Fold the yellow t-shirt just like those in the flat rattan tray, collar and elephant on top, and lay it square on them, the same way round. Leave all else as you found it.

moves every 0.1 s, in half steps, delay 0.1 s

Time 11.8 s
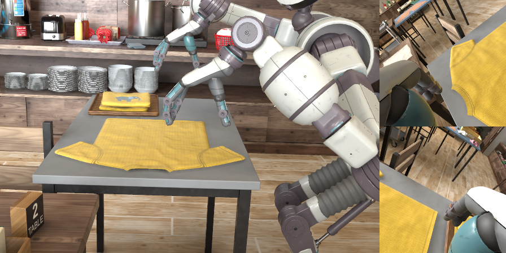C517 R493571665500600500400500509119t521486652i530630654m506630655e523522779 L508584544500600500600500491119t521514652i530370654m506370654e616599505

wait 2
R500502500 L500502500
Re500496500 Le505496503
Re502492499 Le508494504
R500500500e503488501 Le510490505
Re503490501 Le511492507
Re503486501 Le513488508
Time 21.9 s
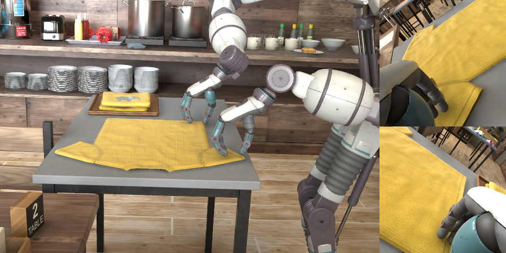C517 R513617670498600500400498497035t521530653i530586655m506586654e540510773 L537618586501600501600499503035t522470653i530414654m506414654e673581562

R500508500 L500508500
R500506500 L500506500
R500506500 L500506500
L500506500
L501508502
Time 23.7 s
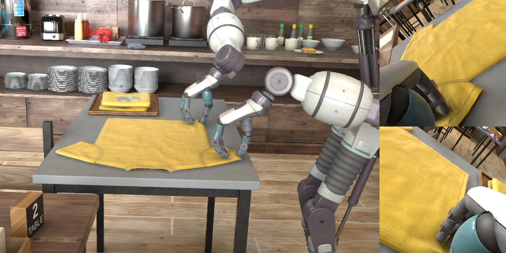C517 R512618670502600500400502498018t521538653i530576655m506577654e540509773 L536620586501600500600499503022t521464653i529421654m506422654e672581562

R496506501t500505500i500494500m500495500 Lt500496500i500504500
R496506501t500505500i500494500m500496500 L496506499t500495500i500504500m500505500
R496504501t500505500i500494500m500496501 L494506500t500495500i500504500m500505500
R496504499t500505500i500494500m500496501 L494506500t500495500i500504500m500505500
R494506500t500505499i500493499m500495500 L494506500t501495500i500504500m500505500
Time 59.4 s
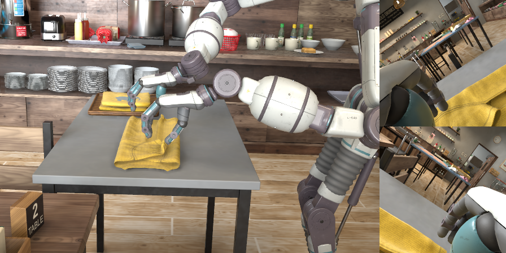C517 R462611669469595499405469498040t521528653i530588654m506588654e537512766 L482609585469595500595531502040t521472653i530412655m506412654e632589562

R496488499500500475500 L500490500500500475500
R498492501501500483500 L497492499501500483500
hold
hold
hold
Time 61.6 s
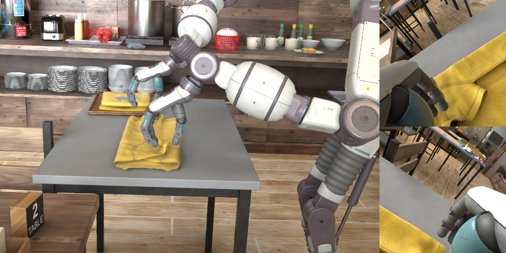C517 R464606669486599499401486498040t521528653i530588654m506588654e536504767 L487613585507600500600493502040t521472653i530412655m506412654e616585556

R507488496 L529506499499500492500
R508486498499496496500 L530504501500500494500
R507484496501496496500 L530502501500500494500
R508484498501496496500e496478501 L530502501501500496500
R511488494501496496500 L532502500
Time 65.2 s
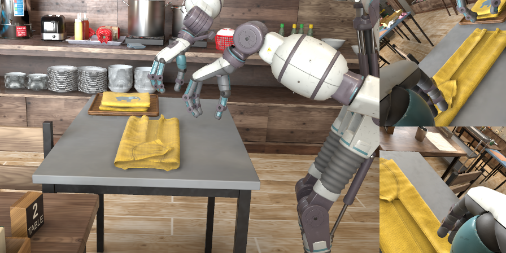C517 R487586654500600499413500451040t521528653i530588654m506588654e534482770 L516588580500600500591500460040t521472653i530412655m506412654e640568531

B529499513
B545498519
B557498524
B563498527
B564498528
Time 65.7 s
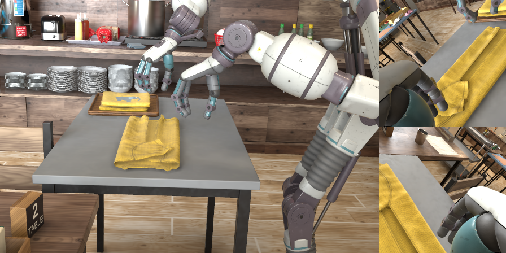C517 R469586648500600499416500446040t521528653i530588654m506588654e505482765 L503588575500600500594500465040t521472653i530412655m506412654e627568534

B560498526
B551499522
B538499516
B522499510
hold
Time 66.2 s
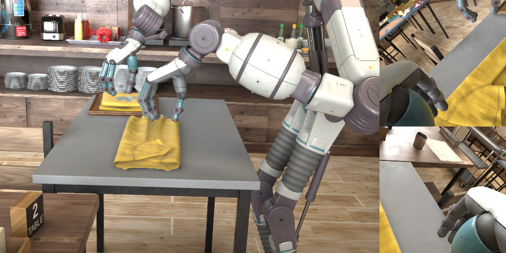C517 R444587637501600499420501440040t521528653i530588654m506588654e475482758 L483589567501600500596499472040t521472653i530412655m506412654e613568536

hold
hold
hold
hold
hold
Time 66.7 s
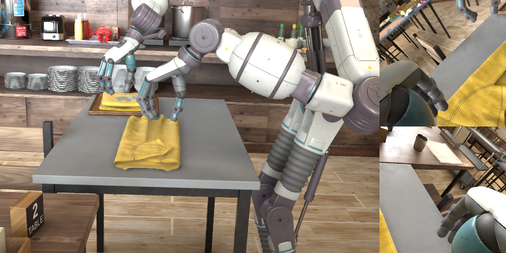C517 R445586637500600499420500440040t521528653i530588654m506588654e476482758 L485588567500600500596500473040t521472653i530412655m506412654e614568536

hold
hold
hold
hold
R499502490500496500500t500499500i500501500m500501500 L499500498500504500500
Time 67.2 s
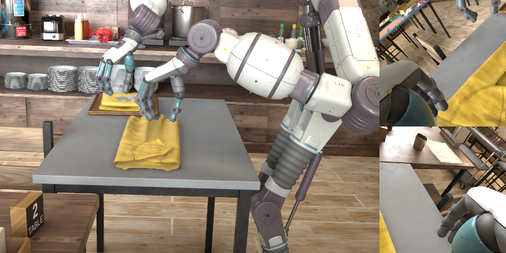C517 R445586637500600499420500440040t521528653i530588654m506588654e476482758 L484588567500600500596500473040t521472653i530412655m506412654e613568536

R501500479500494500500t500497500i500504500m500504500 L501500497500508500500t500504500i500496500m500496500
R503500472500492500500 L505500496500512500500
R504500467500490500500i500502500 L509502495500512500500
R505500465500488500500 L508502493500514500500
R506500460500488500500t500499500e491492465 L506502494500516500500
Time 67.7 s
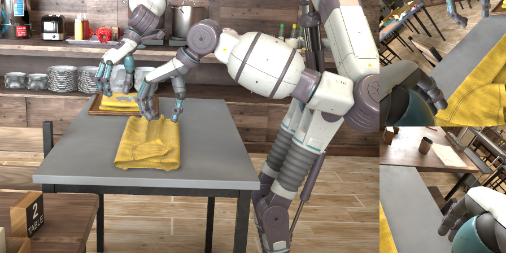C517 R445586631501600499424500435046t521525653i530592655m505592654e474482753 L485588566500600499594500465047t521475653i530408655m506408654e614566533

R507502456500486500500e489490459 L506502494502520499500
R506502448500484500500e489492453 L508504493502522499500
R507504443500482500500e490496449 L512506492500524500500
R507502437498480501500e490492444 L512504492500528500500
R509504432500478500500e490492438 L511506490500530500500
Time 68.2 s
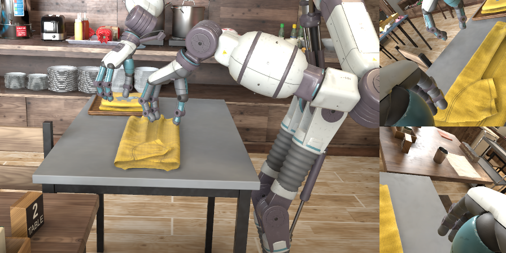C517 R447587619501600500434500425047t521524653i530592655m505592654e471480741 L487589564500600499586500448047t521476653i530408655m506408654e615560528

R510506427500474500500e492512442 L511510490502532499500
R511508423500472500500e495524445 L511510490502534499500
R511512423498472501500e495522441 L511512490500538500500
R513510422499472503500e497528440 L510514491500540500500
R513512422501470502500e499526437 L510516492499540498500
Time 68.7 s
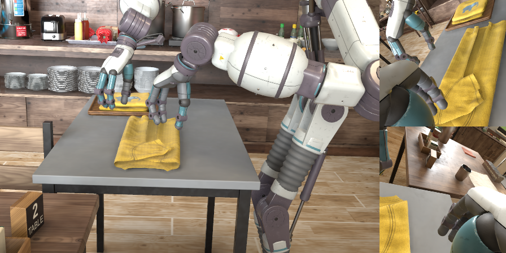C517 R449588600500600500453500412047t521524653i530592655m505592654e470483725 L490591562499600500566500425047t521476653i530408655m506408654e613554523

R515514422500470500500e501518430 L510518492501540497500
R511512423498470501500e502504423 L506516494500540500500
R513516429498472501500 L506520494500536500500
R514520432500474500500 L505520496500534500500
R514524439500480500500e510560453 L506522498501530497500
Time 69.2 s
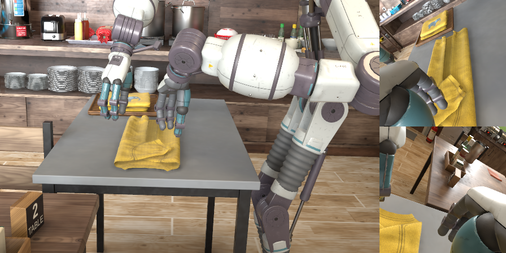C517 R453592582500600500476500403047t521524653i530592655m505592654e470487707 L492596560500600500538500407047t521476653i530408655m506408654e607550519

R511528444500482500500e515588468 L503524497499526498500
R509536451498484501500e517600475 L501528497500522500500
R510536455498486501500e522590472 L502528499500520500500
R510536461500488500500e523582474 L502528499500518500500
R510534465500488500500e525574473 L502526499500516500500
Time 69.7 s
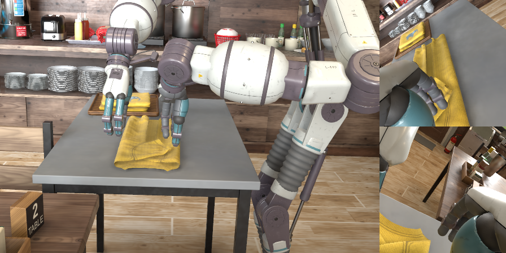C517 R456600568501600500491500400047t521524653i530592655m505592654e475509699 L493603560500600500517500401047t521476653i530408655m506408654e602550518

R507532470499490503500e526570477 L502526499500514500500
R507528475499492503500e525562479 L499522498500512500500
R506524479500494500500e523550480 L500520500500510500500
R506524481500494500500e520542479 L502518499499508498500
R503518484500494500500e517532482 L500514500500508500500
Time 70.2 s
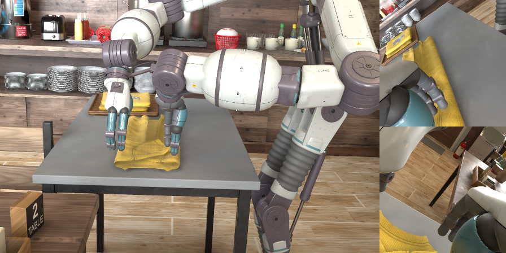C517 R458607562501600500499500400047t521524653i530592655m505592654e481524693 L493608560500600500506500400047t521476653i530408655m506408654e600552519

R504516486501494502500e516528484 L499512498500508500500
R506514492e511520490
Re505508496 L500502500
R498498501498500501500
hold
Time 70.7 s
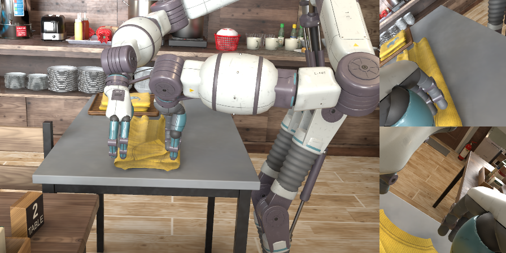C517 R458610559500600500502500400047t521524653i530592655m505592654e483528691 L493610560500600500502500400047t521476653i530408655m506408654e598552519

hold
hold
hold
hold
L498498501
hold
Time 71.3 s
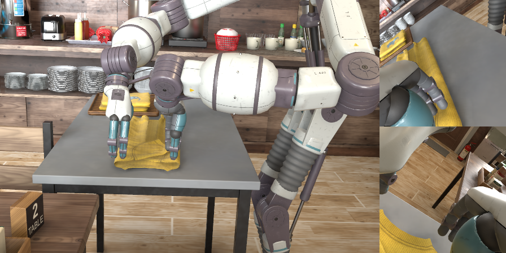C517 R458610559500600500502500400047t521524653i530592655m505592654e483528691 L493610560500600500502500400047t521476653i530408655m506408654e598552519

hold
hold
R500504500502500499500 L500506500
R503508501504500499500e507512496 L501510502
R503516503506500500500e511520494 L499518503
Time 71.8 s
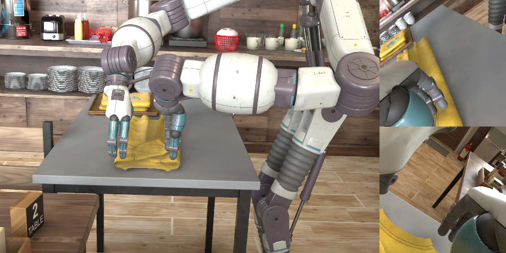C517 R458610559500600501502501400047t521524653i530592655m505592654e484528691 L493611560500600500502500400047t521476653i530408655m506408654e598552519

R504522505506500500500e512522492 L497522503503500501500
R504524505506500500500e510514491 L497526505504500501500
R504522505506500500500e509508489 L497526505
R505518503506500500500e508510491 L499522503
R504512501504500501500e508512493 L498514501
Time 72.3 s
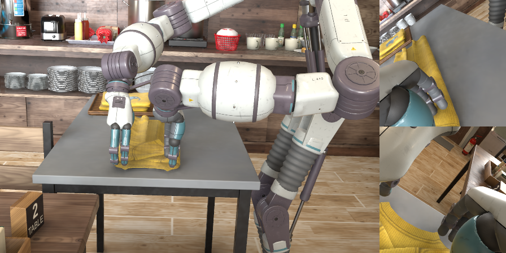C517 R459615561500600506502506400047t521524653i530592655m505592654e486532688 L492617561500600502502502400047t521476653i530408655m506408654e598555521

R503508501e507510496 L501508502502500499500
Re504504499
hold
hold
hold
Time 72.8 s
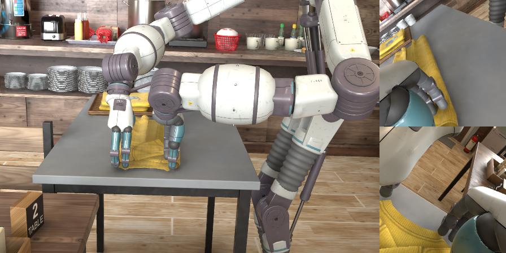C517 R459617561500600507502507400047t521524653i530592655m505592654e487534688 L492618561500600503502503400047t521476653i530408655m506408654e598556522

hold
R500502500 L500502500
R500506500 L500504500
R500508500 L500506500
R500508500 L500506500
R501506502 L500506500
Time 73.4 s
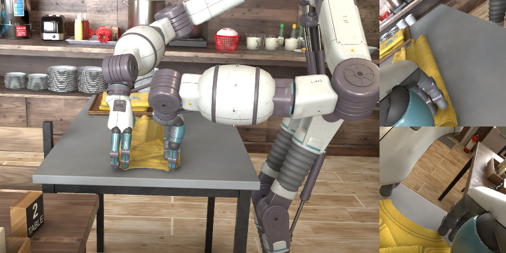C517 R459617561500600507502507400047t521524653i530591654m505592654e488534688 L492619561500600503502503400047t521476653i530408655m506408654e598556522

R501508502 L500506500
L500506500
L498506501i500501500
hold
hold
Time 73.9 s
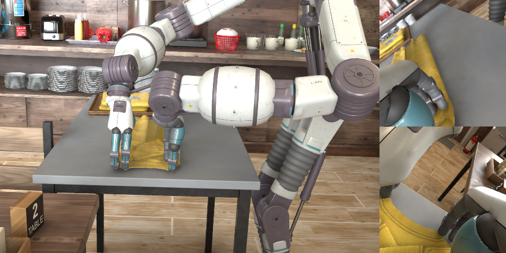C517 R459618561500600506502506400047t521524653i530591654m505592654e488535688 L492620562500600504502504400047t521476653i530409655m506408654e597557523

Ri500501501
L499506498
hold
Ri500502500
hold
Rt500503500i500497500m500498500 Lt500497500i500503500m500502501
R499508503t500505500i500495500m500495500 L500504500t500495500i500505500m500505500
R499508504t500505500 L499506503i500506500
R500506506t500505500i500495500m500495500 L499506503t500495500i500506500m500505500
R500506506t500504500i500495500m500496500 L499504503t500496500i500506500m500505500
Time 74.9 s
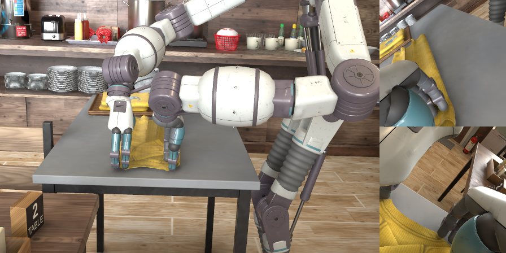C517 R459618561500600506502506400038t521529653i529587654m506587654e488535689 L492620562500600504502504400039t521472653i530413655m506413654e597557523

R497506505t500504500m500496500 L499506503t500496500i500506500m500505500
R497506505t500504500i500495500m500496500 L499506503t500495500i500506500m500505500
R497508505t500504500i500496500m500496500 L501506502t500495500i500506500m500505500
R499508504t500505500i500496500m500496500 L501506502t500495500i500507500m500505500
Rt500505500i500496500m500495500 L500506500498500501500t500495500i500507500m500505500
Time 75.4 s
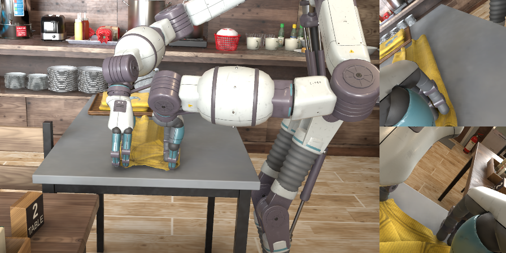C517 R459618562500600506502506400026t521534653i529580654m506581654e488535689 L492619563500600504502504400025t521465653i530420655m506420654e597557523

Rt500505500i501496500m500495500 Lt500495500i500507500m500505500
Rt500505500i501496500m500495500 Lt500495500i500508499m500505500
Rt500505499i500496500m500495500 Lt500495500i500508499m500505500
R499508503t500506500m500495500 Lt500495500i500507499m500505500
Ri500497501m500495500 Lt500494500i500506500m500505500
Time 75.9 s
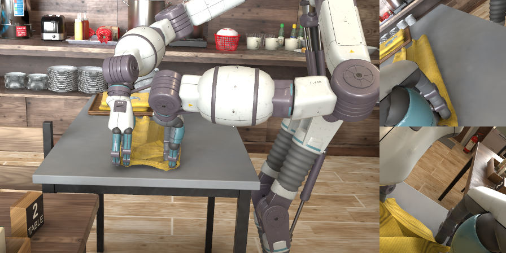C517 R459618562500600507502507400013t521541653i530573654m506574655e488535689 L492619563500600504502504400009t521458654i530430655m506427655e598557523

Rt500505500i500497501m500495500 L499506498t500494500i500506500m500505500
Rt500507499i500496500m500494499 Lt500493500i500502500m500505500
Rt500507499i500493499m500494499 Lt500493499i500501499m500506500
Rt500507499m500494499 Lt501491499m500506500
Rt500501500i500494500m500494500 Lt501496499m500507499
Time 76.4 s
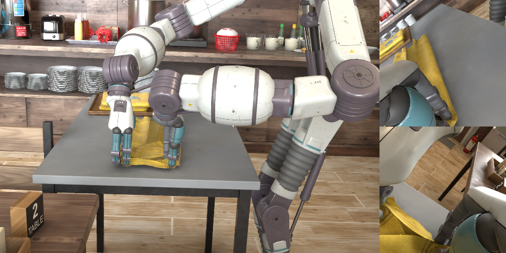C517 R459618562500600507502507400003t521545654i530568655m505567655e488535689 L492619563500600503502503400000t520453654i530432655m506434655e597557523

Rt500501499i500499500m500494500 Lt502490497i500508498m500503498
Rt500509498i500495499m501497499 L499506498t502482494i500513496m501505497
Rt501518495i500490496m501496497 Lt503474490i499518493m501507495
Rt502525492i499486494m501494496
Rt502526491i499485494m501492496
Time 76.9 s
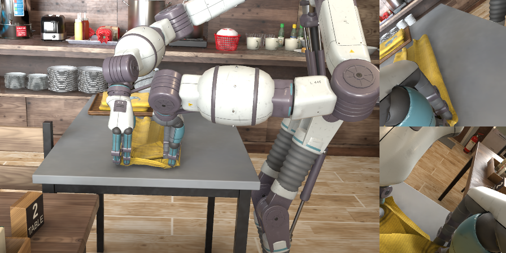C517 R459618562500600507502507400000t522546654i530566655m506564655e488535689 L492619563500600503502503400000t520451654i529433655m506436655e597557523

hold
R498508501
Ri499484493
R498504501 L499500498
R499496503498500501500 L499494498498500501500
R499488504 L500486500
R499480504496500499500 L501480504496500499500
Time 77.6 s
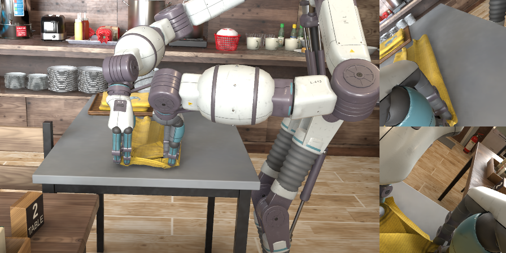C517 R459617563500600506502506400000t522547654i531567655m506564655e487535691 L492618563500600502502502400000t520451654i529433655m506435655e598556522

R500474506494500500500 L501474508496500499500
R499470511491500499500 L501470510496500499500
R501464515491500499500 L500462513496500499500
R500458519491500499500 L502458518493500498500
R502452525489500499500 L500452525493500498500
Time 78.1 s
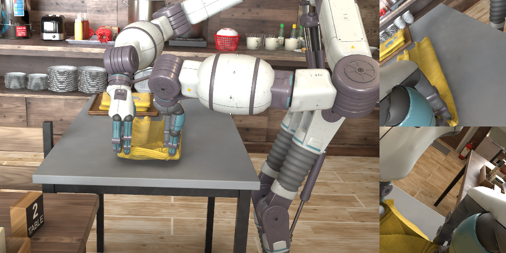C517 R459608565500600499502499400000t522547654i531567655m506564655e484534699 L492609566500600498502498400000t520451654i529433655m506436654e597553520

R500446534487500500500e483488564 L502446533493500498500
R500440546487500498500e481486578 L500438544492500501500
R500434559487500498500e485486589 L500434559492500501500
R499440570485500499500e492494599 L501438569491500499500
R499442574485500499500 L501442573491500499500
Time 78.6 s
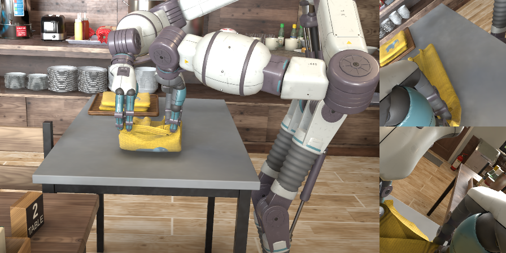C517 R459593577499599488502488401000t522547654i531567655m506564655e481531719 L492594577500600490502490400000t520451654i529433655m506436654e591551518

R499454576485498499500 L501452575491500499500
R501462575487498498500 L503462573493500498500e453520517
R501470573487500498500 L502468571494500500500e453524524
R501476569487500498500 L501474567494500500500e454524526
R500480563489500497500 L501478563494500500500e454520526
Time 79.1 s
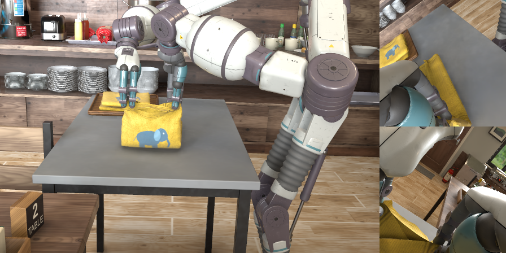C517 R459583595500597476502476403000t522547654i531567655m506564655e483531743 L492584595500599483502483401000t520451654i529433655m506436654e580555522

R501488556491500497500 L501486556493500498500e457520524
R498490547493500498500 L501490548e464520524
R500494540494500500500 L498492540496500499500
R500496534496498499500 L500494534
R502498531496500499500 L502496531498500501500
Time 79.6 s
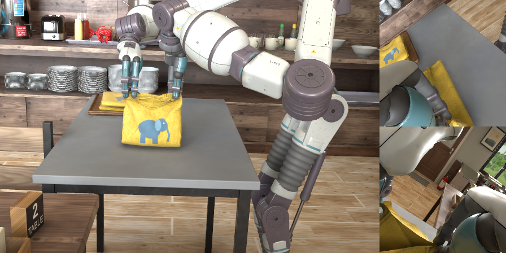C517 R460580606500595469502469405000t522547654i531567655m506564655e488533756 L493581607501598478502478402000t520451654i529433655m506436654e570559528

R499496521 L500496521
hold
hold
L499502498500500500500
hold
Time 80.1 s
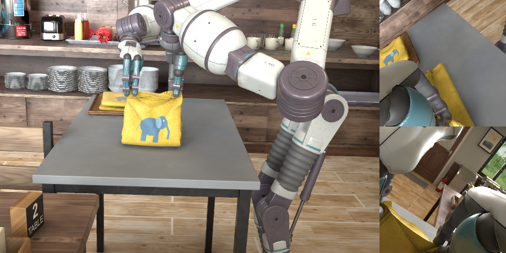C517 R459580609500595468502468405000t522547654i531567655m506564655e489533759 L493581609500598478502478403000t520451654i529433655m506436654e569560529

L500500500
hold
hold
hold
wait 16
R501502510497500499500 L501502510498500501500
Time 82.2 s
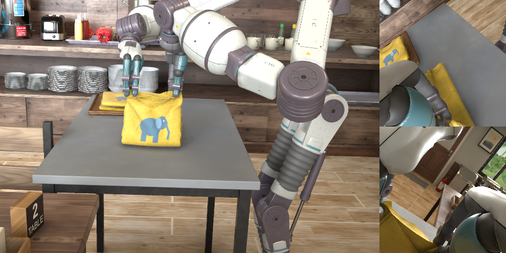C517 R460580609500595468502468405000t522547654i531567655m506564655e489533759 L493581609500597478502478403000t520451654i529433655m506436654e569560529

R501504523496500499500 L500504521
R500506534496500499500 L500506534496500499500
R500506540494500500500 L500506538496500499500
R500510544494498500500e524508543 L500508546494500500500
R500514552492498501500e528510548 L502512550494500500500
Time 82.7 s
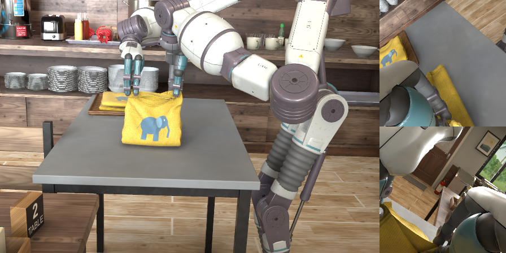C517 R460581616501593464502464407000t522547654i531567655m506564655e494535766 L493582617501597474502474403000t520451654i529433655m506436654e564563534

R500516559491500499500 L501516561494500500500
R501524567489500497500 L501522567494500500500e459516536
R500528571487500500500 L500526571492500501500e451506531
R498532572487500500500 L500530571490500501500e453510536
R502542571487500500500 L502540571492500501500
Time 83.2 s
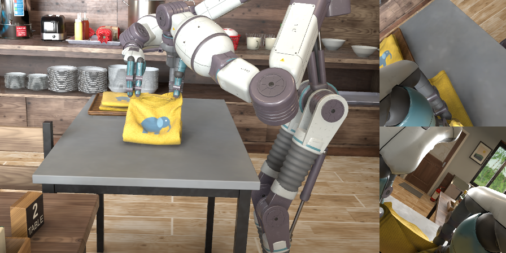C517 R460587632501590455502455410000t522548654i531567655m506564655e506541780 L493588633501594467502467406000t520451654i529433655m506436654e553567544

R501548569487500498500 L501546569494500500500
R500554565489500499500 L500552563494500500500
R500556559489500499500 L500554557494500500500
R500554551489500499500 L499552549494500500500
R501552542491500499500e543532509 L498548540494500500500
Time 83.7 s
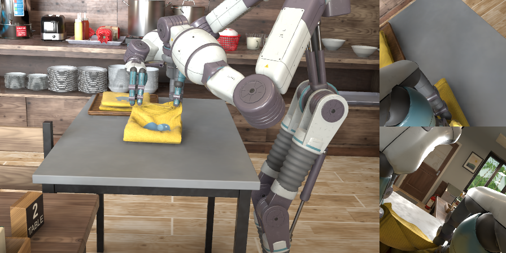C517 R460599648501584446502446416000t522548654i531567655m506564655e522553788 L493600648501592461502461408000t520451654i529433655m506436654e548574557

R500544532494500500500e531524505 L498540534
R500538525494500500500e526520502 L500534527498500501500
R500532521 L502530520498500501500
R501526516496500501500 L501524516
R500520513498500501500 L500520513498502501500
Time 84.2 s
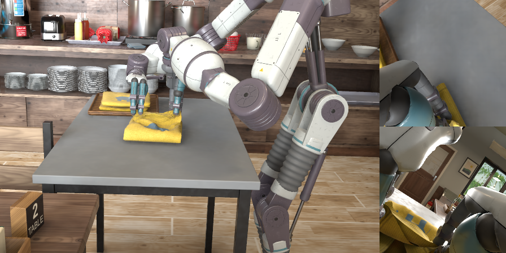C517 R460608654501581442502442419000t522548654i531568655m506564655e528558788 L493609654501591458502458409000t520451654i529433655m506436654e547577563

R501520510 L499518509
R499510504 L497510505498500501500
R499504503500500500500
hold
hold
hold
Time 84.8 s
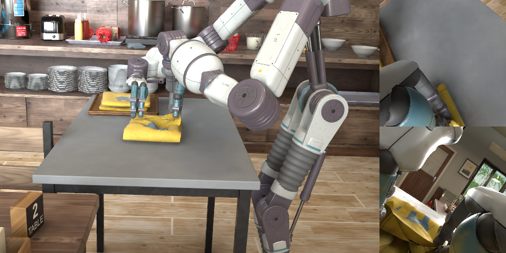C517 R460610655501581441502441419000t522548654i531568655m506564655e530559788 L493611656501590457502457410000t520451654i529433655m506436654e546578564

R499502503 L501500504
R498502507 L501500508
R499502515 L501500516
R500502519 L502500520
R500502521 L503500522503500501500
R499502521498500501500 L502500520
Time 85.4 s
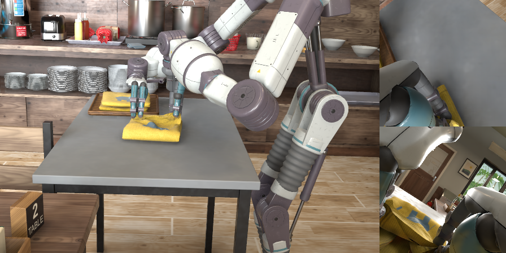C517 R460611658501581441502441419000t522548654i531568655m506564655e531559789 L493611659501590457501457410000t520451654i529433655m506436654e546579567

R497502518 L501500516
R499502511 L502500512
R499500504 L500500506
hold
hold
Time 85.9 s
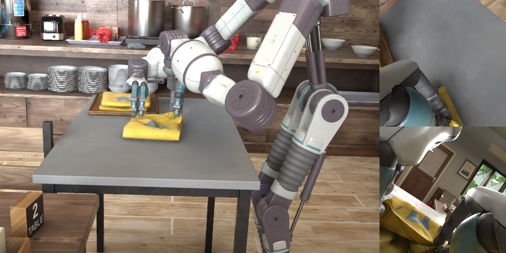C517 R459611661501581441502441419000t522548654i531568655m506564655e532559790 L493611662500591458502458409000t520451654i529433655m506436654e545579569

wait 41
R501500502502500499500t501519493i498487495m500496497 L501500502t503480493i500513495m500504498
R499500503t500502497i499502498m499508499 Lt502498497i501498498m500492499
R499498503t500485499i499515499m499517499 L501500502t501516499i501483499m500486499
R499498503502500499500t500480500i500521500m500522500 L501500502t501522500i500479500m500480500
R501498502t500479501i500519500m500518500 L501498502502500499500t501522501i500481500m500482501
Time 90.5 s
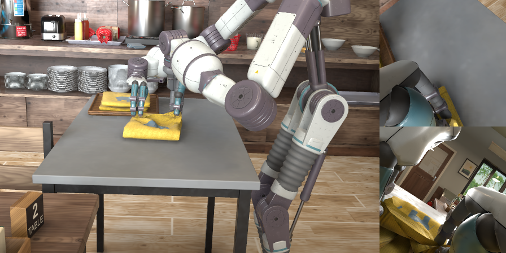C517 R459611661501581442502441419014t522541653i530576654m506576654e532558791 L493611662500591458502458409012t521457653i530424654m506425653e545580569

R501498502t500490500i500508500m500509500 Lt500511500i500492500m500489501
R501498502503500501500t500497500m500502500 L500498500t500503500
L500496500
R500496500502500499500 Li500501500
R502496499502500499500 L498496501502500499500
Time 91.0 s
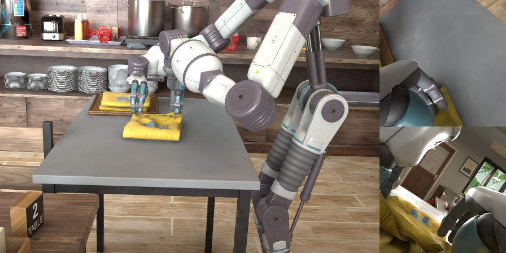C517 R459610662501582443502443418041t522527653i530589655m506589654e531557791 L493610662500591459502459409041t521473653i530411655m506411654e545579569

R500494500504500499500 L500496500
R500492500506500500500 L500492500504500499500
R499488498513500500500e477468512 L500488500506500500500
R499480498517500501500e465456516 L499482498511500501500
R497472499519500500500 L499476496513500500500
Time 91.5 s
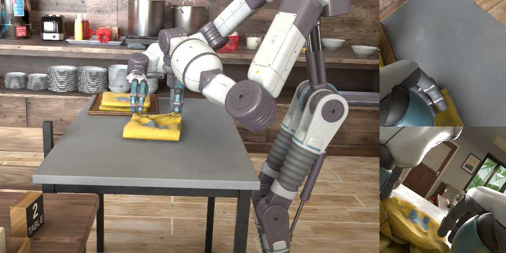C517 R459609662501586449502449414041t522527653i530589655m506589654e527551794 L493608663501593462502462408041t521473653i530412654m506411654e546579568

R501472496521500500500 L501474496513500500500
R499466496521500501500 L499470496513500500500
R497466497521500501500 L497468497513500500500
R499470498521500500500 L499472496513500500500
R501474496521500500500 L499476496513500500500e517502493
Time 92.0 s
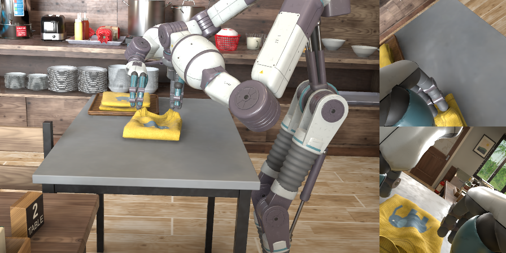C517 R459602662501594465502465406041t522527653i530589655m506589654e518540796 L493601662501596473502473404041t521473653i530412654m506411654e548579564

R500480494519500500500 L501482496513500500500e520502491
R501484489516498499500 L500486494513500500500e519502487
R499490485515498499500 L499492485513498500500
R500492479515500499500 L499494477510500499500
R498490469513500502500e464480472 L498494467510500499500
